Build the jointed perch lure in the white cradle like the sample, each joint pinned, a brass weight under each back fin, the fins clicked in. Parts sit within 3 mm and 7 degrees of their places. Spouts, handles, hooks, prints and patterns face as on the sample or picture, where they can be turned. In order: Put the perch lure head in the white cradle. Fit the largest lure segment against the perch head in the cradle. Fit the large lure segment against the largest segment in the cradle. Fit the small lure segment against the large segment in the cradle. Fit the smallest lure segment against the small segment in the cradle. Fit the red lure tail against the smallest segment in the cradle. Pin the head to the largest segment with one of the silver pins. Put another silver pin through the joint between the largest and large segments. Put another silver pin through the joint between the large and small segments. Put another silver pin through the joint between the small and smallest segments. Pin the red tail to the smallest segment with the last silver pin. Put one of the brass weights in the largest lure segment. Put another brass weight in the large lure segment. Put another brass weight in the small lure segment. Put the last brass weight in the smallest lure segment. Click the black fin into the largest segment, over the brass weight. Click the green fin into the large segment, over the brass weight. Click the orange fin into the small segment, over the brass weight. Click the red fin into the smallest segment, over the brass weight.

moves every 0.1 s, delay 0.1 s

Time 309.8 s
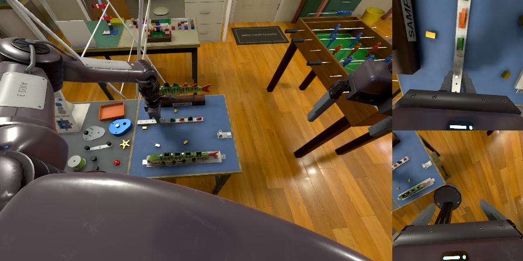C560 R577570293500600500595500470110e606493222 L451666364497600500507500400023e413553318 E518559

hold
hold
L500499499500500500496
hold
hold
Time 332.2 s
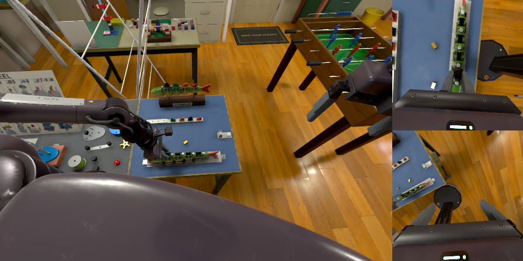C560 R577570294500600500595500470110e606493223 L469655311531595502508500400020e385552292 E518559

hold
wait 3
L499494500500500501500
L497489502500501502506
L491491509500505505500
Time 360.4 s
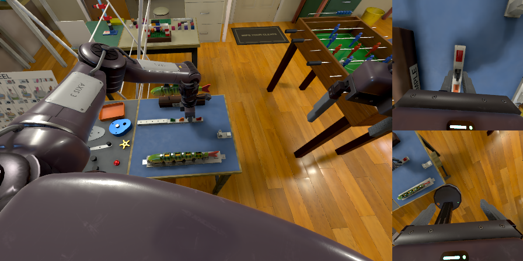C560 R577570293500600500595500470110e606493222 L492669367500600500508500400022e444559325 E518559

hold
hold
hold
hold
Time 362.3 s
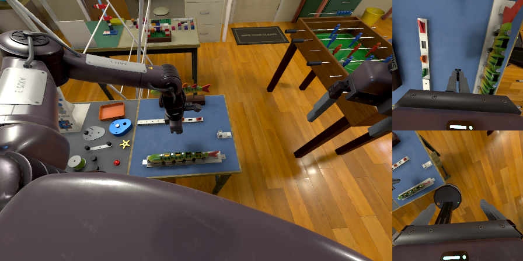C560 R577570293500600500595500470110e606493223 L479653336500600500508500400005e415550319 E518559

L481490455e476497487
L483495459e481500488
L486500466
L491504479
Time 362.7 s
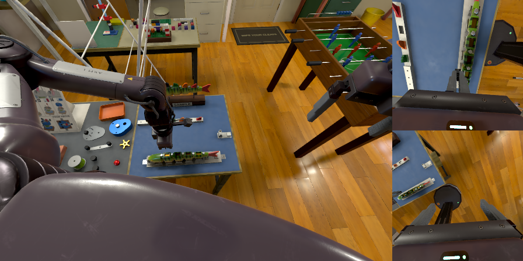C560 R577570294500600500595500470110e606493223 L471649317500600500508500400005e404548313 E518559

L496507490
L499506495
hold
L500500499
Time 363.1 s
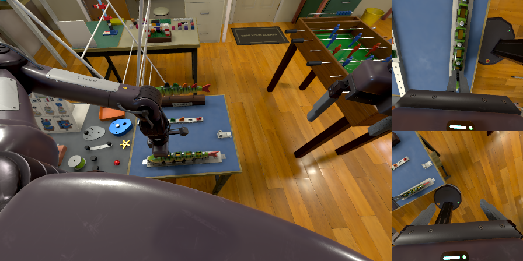C560 R577570294500600500595500470110e606493223 L468651311500600500508500400005e402550311 E518559

hold
hold
hold
hold
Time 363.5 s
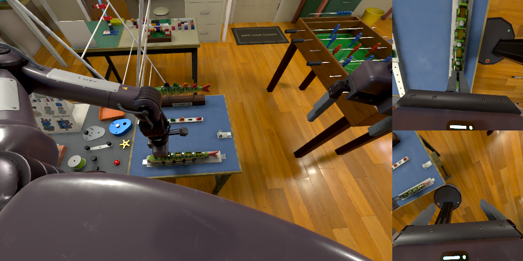C560 R577570294500600500595500470110e606493223 L468651311500600500507500400005e402550311 E518559

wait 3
L501499499
hold
L500500499
hold
hold
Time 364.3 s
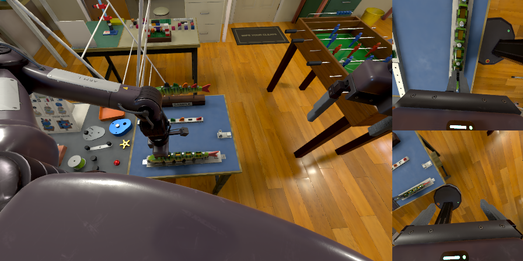C560 R577570294500600500595500470110e606493223 L469651311500600500507500400005e402550311 E518559

L500501499
L501502500
L501503500
L500504499
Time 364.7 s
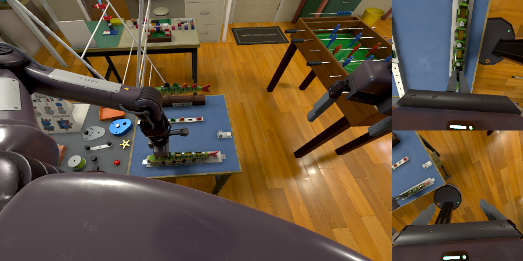C560 R577570294500600500595500470110e606493223 L469652311500600500507500400005e403550312 E518559

L500505499
L500505499
L500503499
hold
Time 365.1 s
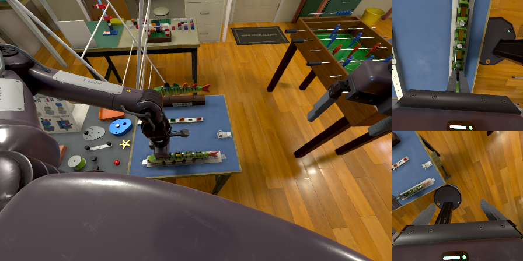C560 R577570294500600500595500470110e606493223 L469654311500600500507500400005e403551312 E518559

hold
L500503499
L500505499
L499508499
L499510499
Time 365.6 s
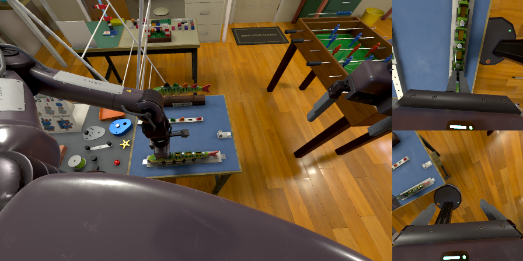C560 R577570294500600500595500470110e606493223 L469654312500600500507500400005e404551313 E518559

L499512499
L499514499
L499514499
hold
hold
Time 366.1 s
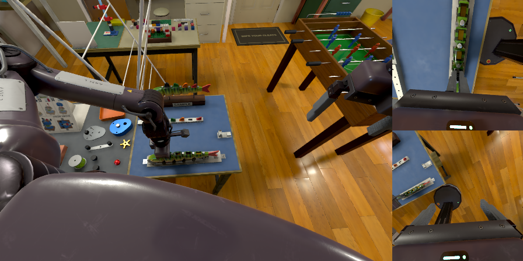C560 R578570294500600500595500470110e606493225 L469655312500600500507500400005e404552314 E518559

L499510499
L499506499
L499503499
L499501499500500500513
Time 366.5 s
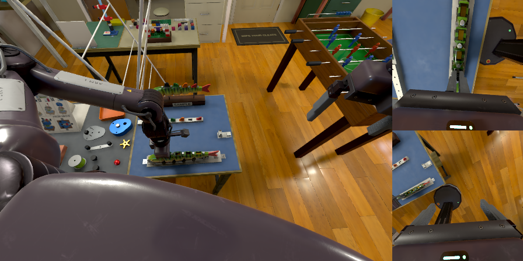C560 R578570294500600500595500470110e606493224 L469655312500600500507500400005e404551313 E518559

L500500499
hold
hold
hold
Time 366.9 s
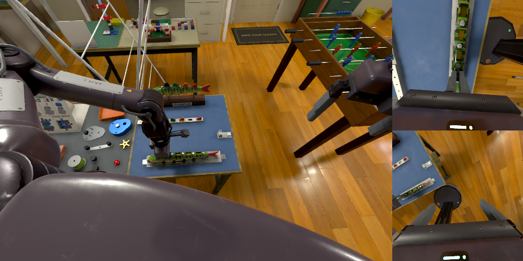C560 R577570294500600500595500470110e606493223 L469654311500600500507500400013e404551312 E518559

hold
hold
hold
L499492499
L499483499
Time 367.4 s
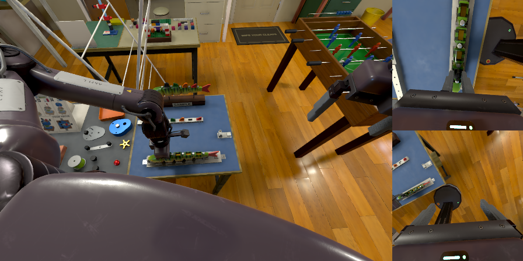C560 R577570294500600500595500470110e606493223 L469655311500600500507500400018e404551312 E518559

L500475499
L500472503
L500483522
L500498540500500500504e507492505
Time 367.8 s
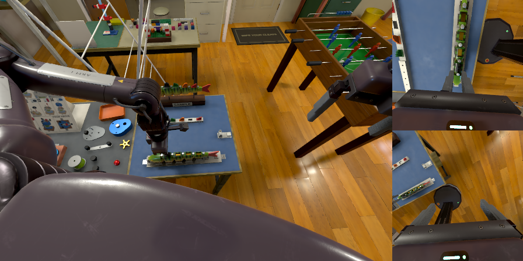C560 R577570294500600500595500470110e606493223 L469644313500600500507500400018e401548311 E518559

L501508549e512497509
L500513551e513501510
L500515549
L500515548
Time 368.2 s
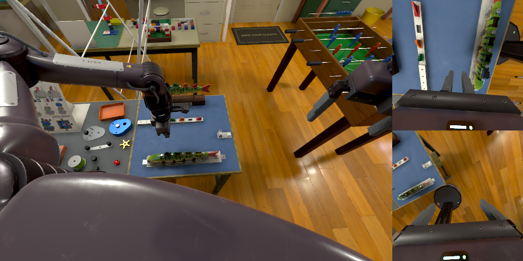C560 R577570294500600500595500470110e606493223 L469648335500600499507500400022e405547313 E518559

L500517546
L500517546
L500516541
L500515535
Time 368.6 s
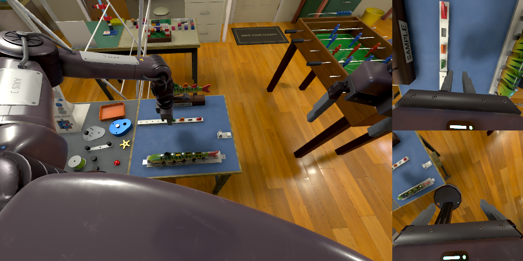C560 R577570293500600500595500470110e606493223 L469656356500600500507500400022e414550319 E518559

L500512522
L500508511
L499504503
L499501500
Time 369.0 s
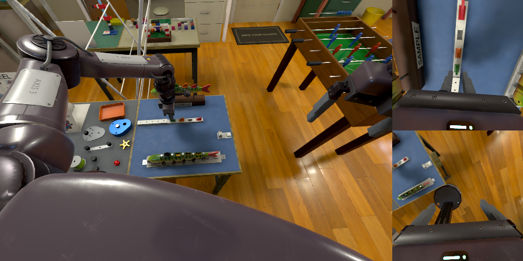C560 R577570293500600500595500470110e606493222 L469661364500600500507500400022e421553321 E518559

L500500499
hold
hold
hold
hold
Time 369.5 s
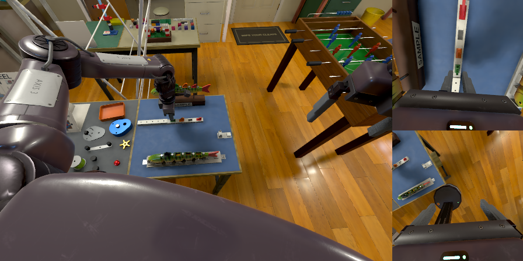C560 R577570293500600500595500470110e606493222 L469661365500600500507500400022e422553322 E518559

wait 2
L500504500
L500509500
L500513499
L500515499
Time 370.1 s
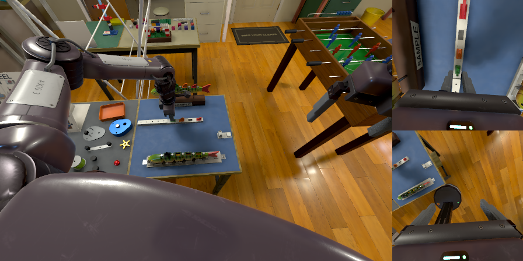C560 R577570293500600500595500470110e606493223 L469664365500600500507500400022e423554322 E518559

L500512499
L499507499
L499502499
hold
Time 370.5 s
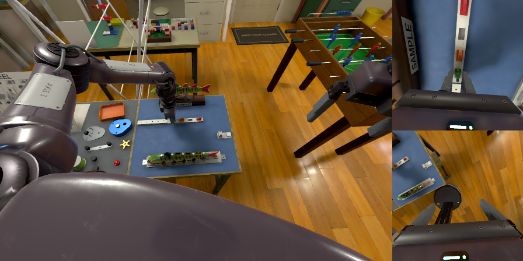C560 R577570293500600500595500470110e606493222 L469669365500600500507500400022e424557322 E518559

L500499499500500500478
hold
L500500499
hold
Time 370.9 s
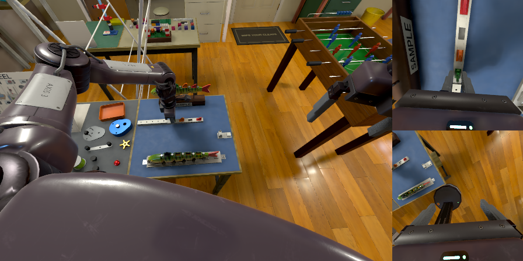C560 R577570293500600500595500470110e606493222 L469669365500600500507500400012e425557322 E518559

hold
hold
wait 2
L500491498
L501481496
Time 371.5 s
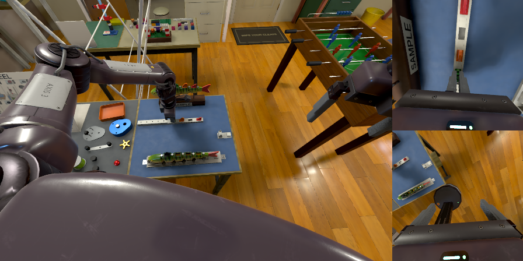C560 R577570293500600500595500470110e606493223 L469669365500600500507500400005e425557322 E518559

L503471485
L505467471
L507471460500499500500e482485494
L509479452e485490494
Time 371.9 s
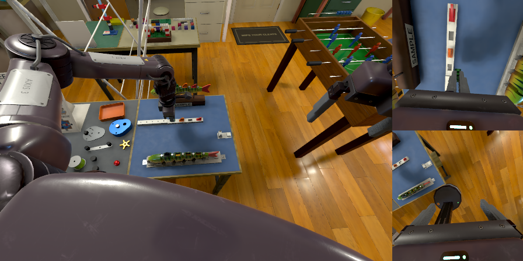C560 R577570293500600500595500470110e606493222 L471656356500600500507500400005e418552320 E518559

L510487447e489496495
L511492447e493498497
L511496446499499500500
L511496447
